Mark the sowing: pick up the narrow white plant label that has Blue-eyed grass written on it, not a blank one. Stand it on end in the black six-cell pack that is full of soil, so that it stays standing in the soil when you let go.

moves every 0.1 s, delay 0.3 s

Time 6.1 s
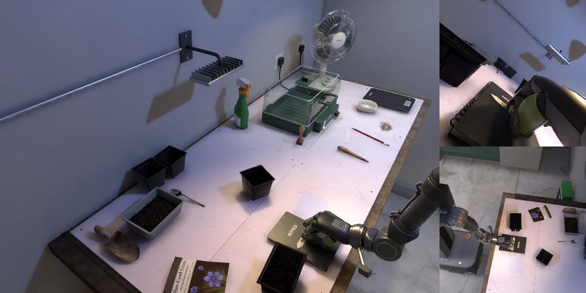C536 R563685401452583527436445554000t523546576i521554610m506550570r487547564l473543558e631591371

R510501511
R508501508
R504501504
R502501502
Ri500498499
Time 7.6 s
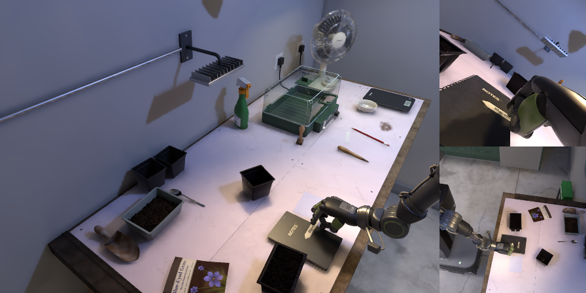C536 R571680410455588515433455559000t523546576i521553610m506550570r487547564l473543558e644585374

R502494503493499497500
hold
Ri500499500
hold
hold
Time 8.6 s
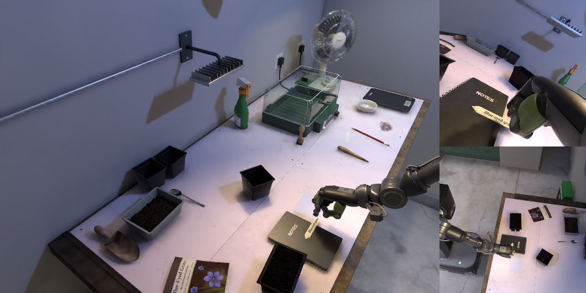C536 R572676413461592496428472564000t523546577i521554610m506550570r487547564l473543558e656585378

Rt497467509
Rt499483500
Rt500493499
Rl500501500
R500501500496498500500t500504500i500495502
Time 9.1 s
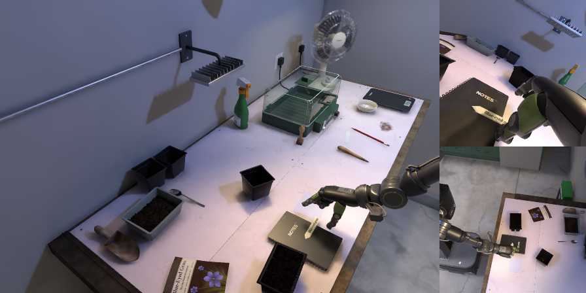C536 R572676413461592496428472564056t516502614i517598610m506550570r487547564l474543558e656585378

R501503502489495499500
R503506505484494498500t500510500i500491502
R504507508482493497500t500503500i499500500
R504506508483493497500t500504500i500497500m500500499r500500498l501500499
R505506509485494497500t500501500i500502500m501500500r500500499l501500500
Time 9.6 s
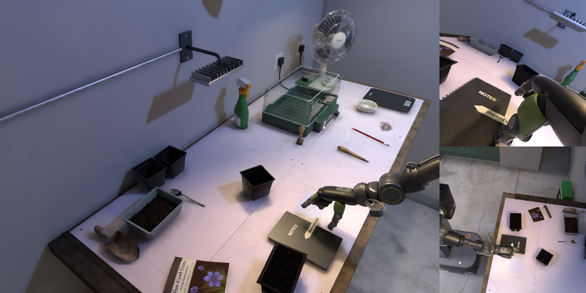C536 R572677413462592486425479563052t517503614i517594611m506550570r487547564l474544558e661589382

R504506506488496498500t500506500i500496501
R502506503491497499500t500510500i500495501m500500501l500500501
R501506501495498500500i500492502
R500507499t500508499i500491501
R500507498t499507500i500491501
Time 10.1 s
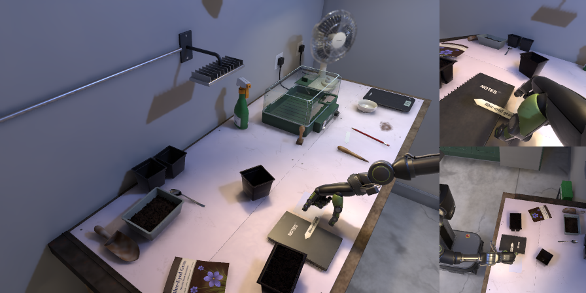C536 R575681417469586460419498559045t517510614i517591611m507550570r487547563l475544558e676613393

R500506499t499507500i500493501
R500506499t500507500i501494500
R500507499t500502500i500495500
R500506499t500504500i500498500
R500503499t500503500i500498500
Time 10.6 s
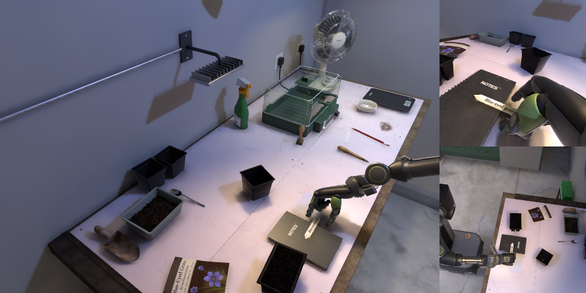C536 R575684417470585457418500557026t516522614i517578613m506550571r487547563l474544558e675616394

R500502498t500501499i500500501
Rt500506499i500495500m500500498r500500499l500500499
R499502499t500507499i500494500m500499497r500500498l500500498
Rt500508499i501494500
Rt500508498i501494499m500500497r500500498l500500498
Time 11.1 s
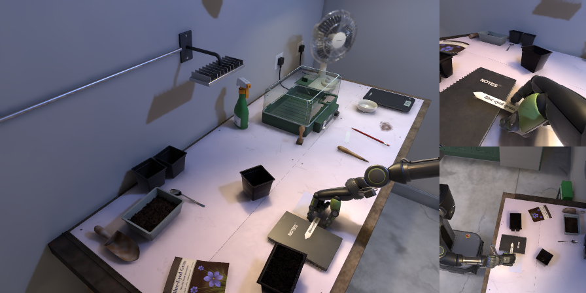C536 R575686417469585457418500558021t517524613i518574613m506550571r487547563l474544558e675617394

Rt500507498i501495499m500500497r500500498l500500498
Rt499507499i500495499r500500498
Rt498500502i499505501m500501504r500500502l500500501
Rt499498500i501496499r500500503l500500503
Rt500503499i501495499m500500501r500500501l500500501
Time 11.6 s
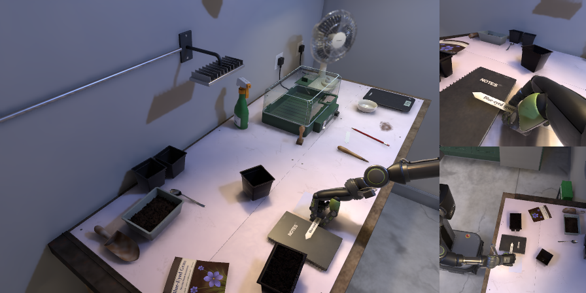C536 R575687417469585457418500558007t518533612i519562612m506549566r487547560l474544555e675617394

R500500499m500500497r500500498l500500498
R500498498t499505499m500500497
R500495499t499503500m500500497r500500498
R500493499t499500500i499501500r500500498l500500498
Ri500501500
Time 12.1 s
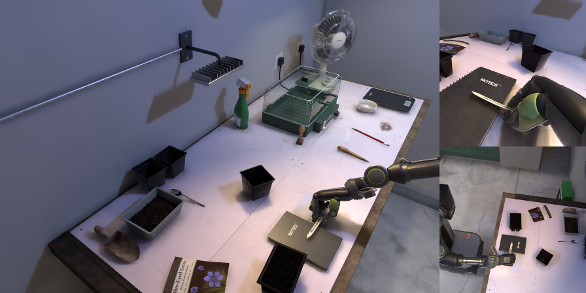C536 R575687417470585457418500558001t518536612i520557611m506550567r488547561l474544556e675617394

R500497498t500504501i499505501m500500505r500500504l500500503
hold
Rt500502501i500501500l500500504
Rt499503501
Rt499504501
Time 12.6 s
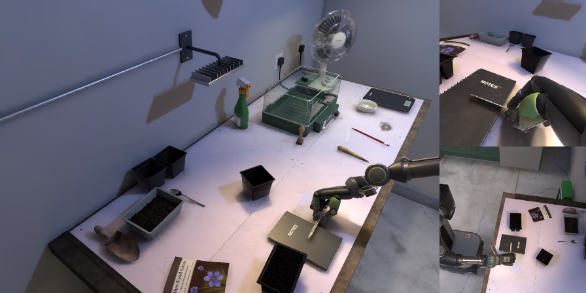C536 R575685417469585457418500557000t517538612i520557611m506550568r488546561l474544555e675616394

Rt500505500i500501500
Rt501504498i500496499
Rt502507497i501492497m500500498r500500498l500500498
Rm500500497
Rt501508497r500500498l501500498
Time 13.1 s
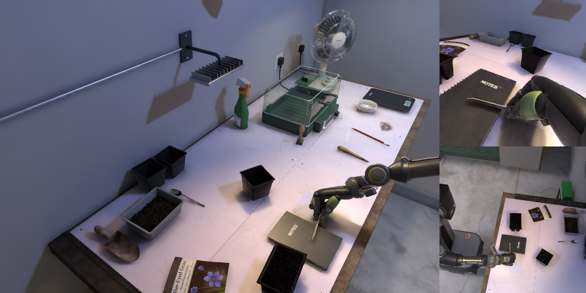C536 R575685417469585457418500557000t516541614i521554610m506550570r488547563l474544558e675616394

Rt502509498m500500497r500500498l501500498
Rr500500498
hold
R500498499m500500497r500500498l500500498
R500494499
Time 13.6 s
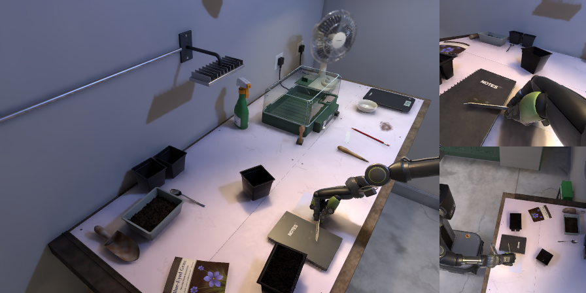C536 R575685417469585457418500557000t516541614i521553610m506550567r488547561l475544555e675616394

R500488499
R500481499m500500498r500500498l500500499
R500477499
R500479499
R500484499
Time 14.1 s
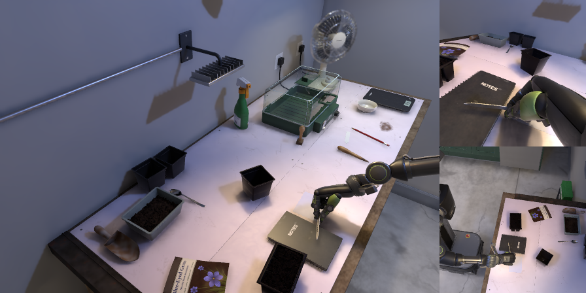C536 R575681417469585457418500558000t516542614i521553610m506550563r488547558l474544553e676615394

R500491499
hold
hold
hold
Re502505501
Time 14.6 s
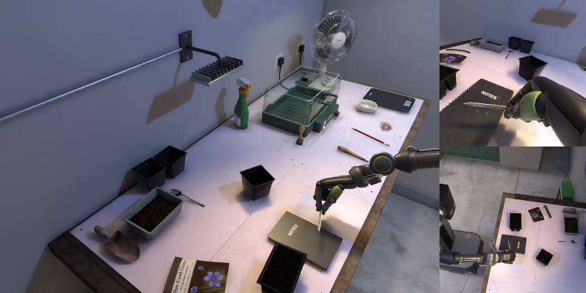C536 R575675417469585457418500558000t516542614i521553610m506550562r488547557l474544552e677612393

Re505509501
R500499499e504512502
Re506512501
R498496498502500500500
R494489493509498499500e502498499
R490480489516497499500
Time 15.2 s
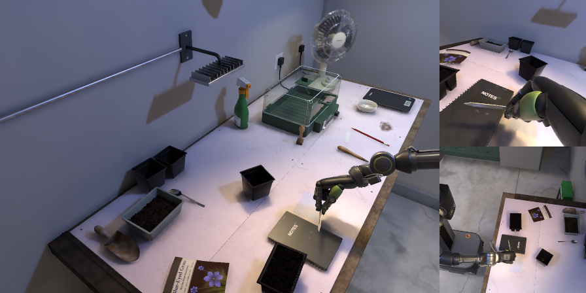C536 R575674417470585457418500557000t516542614i521553610m506550562r488547557l474544552e678615393

R488476485520496498500
R488476485521496498500
R488478484520496498500
R488479483520496498500e493480494
R488481482520496498500e492482494
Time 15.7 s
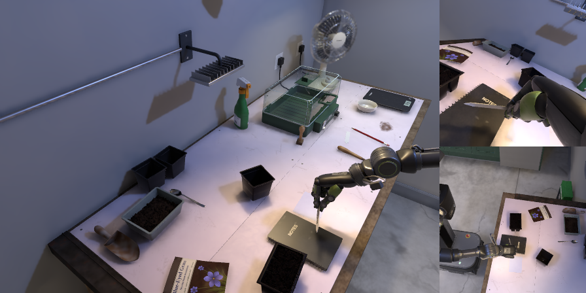C536 R571667413473593475416490553000t516542614i521553610m506550562r488547557l474544552e679612392

R487481482520496498500e490482494
R487482481520496498500
R487483479520496498500t503508497i501494498r500501499l500501500
R488486479520496498500
R488487478520496498500
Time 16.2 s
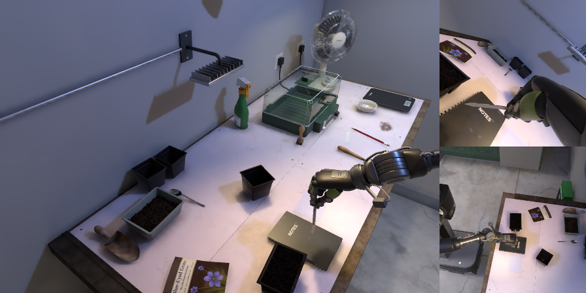C536 R564657405477597510411475539000t516542614i521553610m506550562r488547557l474544552e673599389

R489489477520496498500
R488490476520496499500
R488491476520496498500
R488492475520496498500
R489494474520496498500
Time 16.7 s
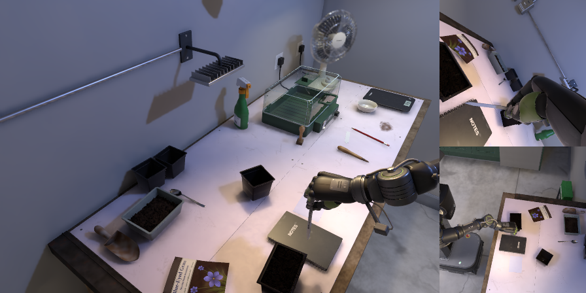C536 R559651397479590538409468525000t516542613i521553610m506550562r488548556l474545552e667593385

R489496474520496498500
R489498474520496498500e470486479
R489500474520496498500
R490501475519496498500
R491502477517496499500
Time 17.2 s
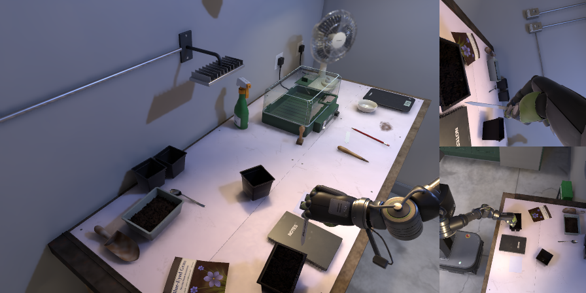C536 R553648384478571567406466505000t516542613i521553610m506550562r488548556l474545552e652585377

R494502483513497499500
R496501489508499499500
R498500494
R500499497502500500500
hold
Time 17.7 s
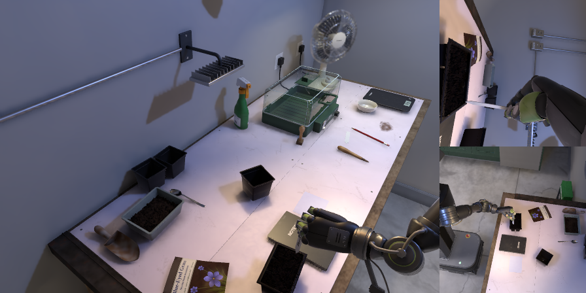C536 R549648375475553581406468492000t516542613i521553610m506550562r488548556l474545552e641582369

hold
R499506500500500498500
R499512500500500496500
R499515500501500496500
R500514500
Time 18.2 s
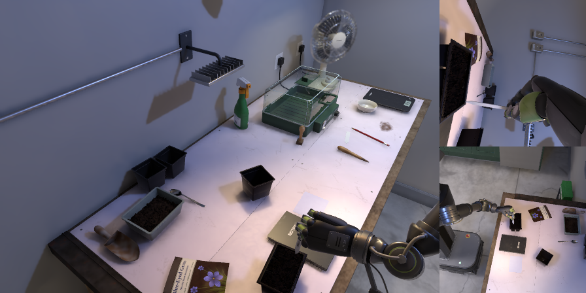C536 R549648374475550583405469491000t516542613i521553610m506550562r488548556l474545552e639582367

R500513500500500499500
R500512499
R500511499
R500511499
R500511499
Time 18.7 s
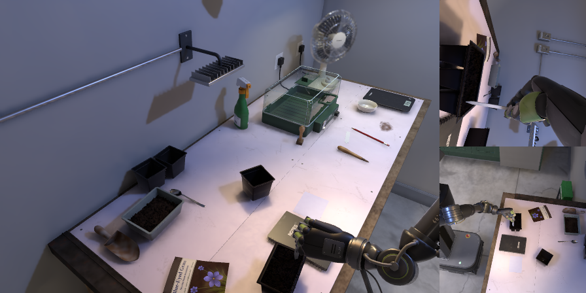C536 R548656375478551583404473491000t516542613i521553610m506550562r488548556l474545552e635585367

R500511499
R500511499
R501511499
R501509500
R500506500
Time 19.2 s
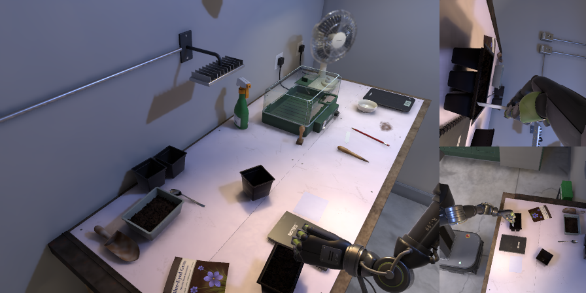C536 R548661375478551583404473491000t516542613i521553610m506550562r488548556l474545552e632587367

R500503499t503509497
hold
hold
hold
Rt503507498i501496498
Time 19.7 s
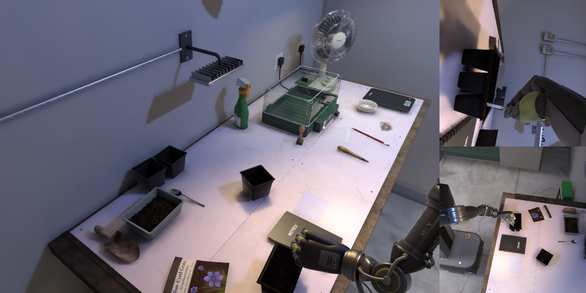C536 R548664375478551583404473491000t516542613i521553610m506550562r488548556l474545552e629589367

Rt501502500i500499500
Rt500499500i500501500
hold
Rt500499499i499503501
Rt500498499i499504501
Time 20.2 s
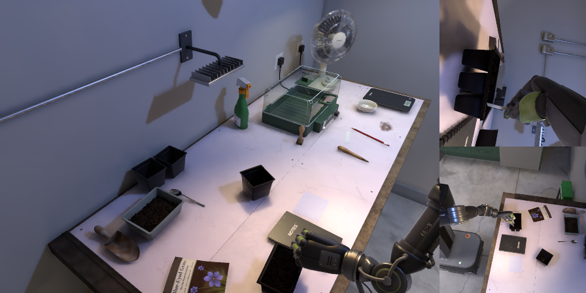C536 R548664375478551583404473491000t516540614i521553610m506550562r488548556l474545552e629589367

Rt500495499i498509502m500500501r500500501l500500501
Rt501490500i498515503m500500504r500499504
Rt500492500i498513502m500500505r500500503
Rt500496500m500500505r500500503l500498503
Rt500501500m500500505r500501503
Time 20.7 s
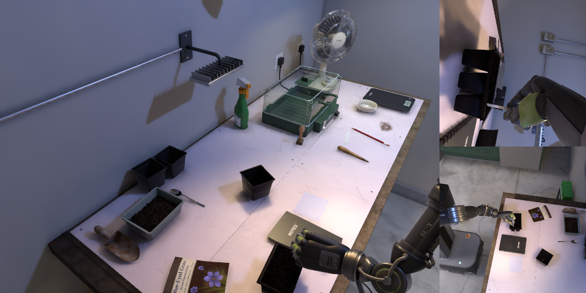C536 R548664375478551583404473491000t516536613i520556611m506550563r488547557l474545553e629589367

Rt500503500m500500503r500500502l500499503
Rr500499503l500500503
Rm500500501
hold
hold
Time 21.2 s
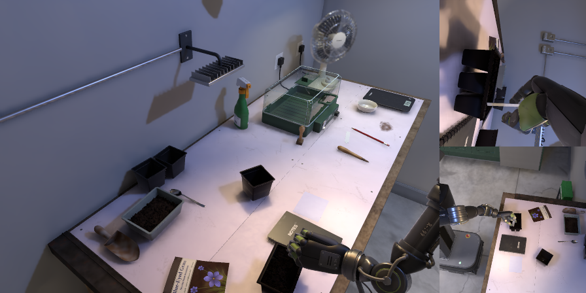C536 R548664375478551583404473491010t516532613i519568612m506550570r488547562l474543556e629589367

hold
hold
R500498499t500497500i499507501
R500493499t500502499i499503501m500500499r500500499l500500499
R500486498t500492500i499506500m500501500r500500501l500501500
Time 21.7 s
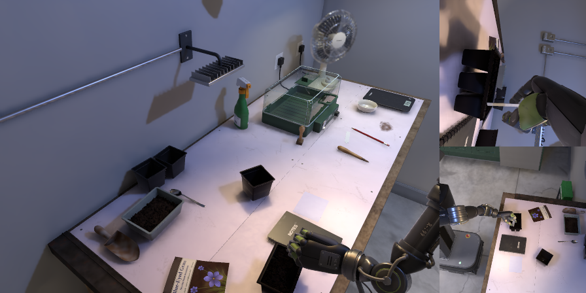C536 R548664375478551583404473491009t516533613i519568612m506550571r488546563l474543558e629589367

R501481496m500500501
R502478494t500493501i500503500m500500501r500500501
R504474488t500492500i499507500
R505468482t500494500i499505500
R506464478t500490500i499508499e517485494
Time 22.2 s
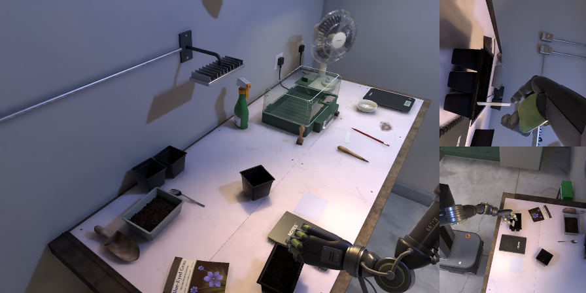C536 R548659374478551583404473491019t516527613i518574613m506550571r488546564l474544558e632586367

R506464477t500496500i500503500l500499500e517487494
R505472481t500493500i500507499
R503481487
R501490493
R500496498
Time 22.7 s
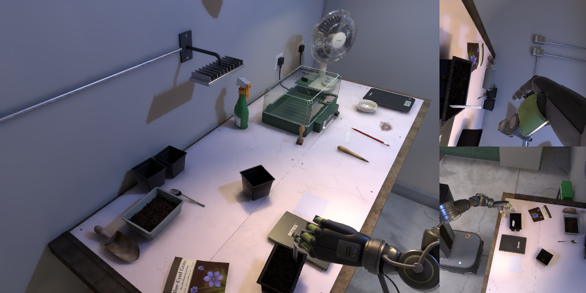C536 R551643365478551583404473491032t516518613i517583613m506550571r488546564l474544558e640579364

hold
hold
hold
hold
hold
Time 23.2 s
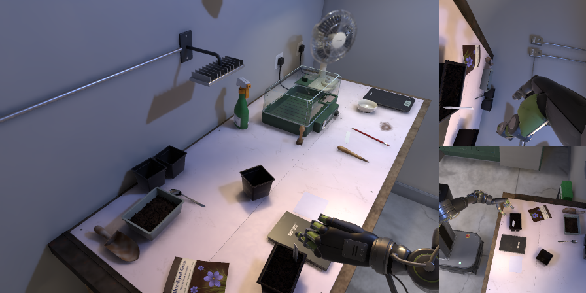C536 R551639363478551583404473491037t516514613i517584613m506550571r488546564l474543558e642577362

hold
hold
hold
hold
hold
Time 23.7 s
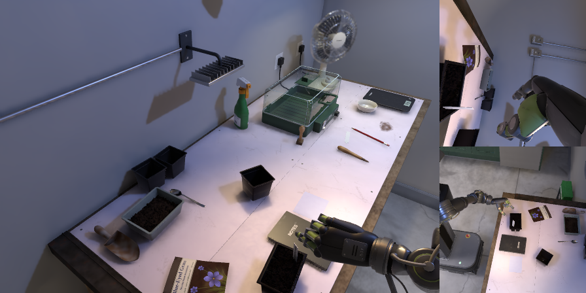C536 R551639363478551583404473491037t516514613i517584613m506550571r488546564l474543558e642577362

hold
hold
hold
hold
hold
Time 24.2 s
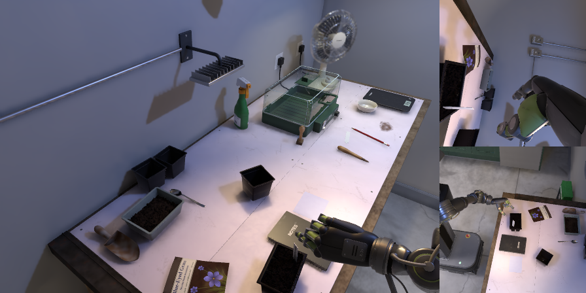C536 R551640363478551583404473491037t516514613i517584613m506550571r488546564l474543558e642578362

hold
hold
hold
hold
hold
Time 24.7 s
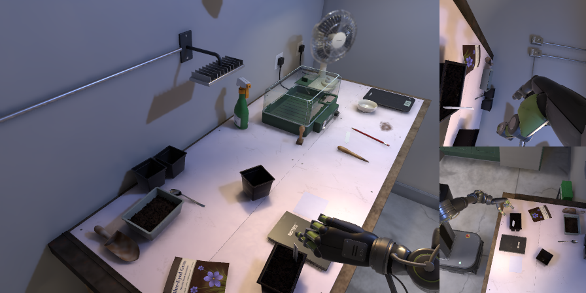C536 R551639363478551583404473491037t516514613i517584613m506550571r488546564l474543558e642578362

done
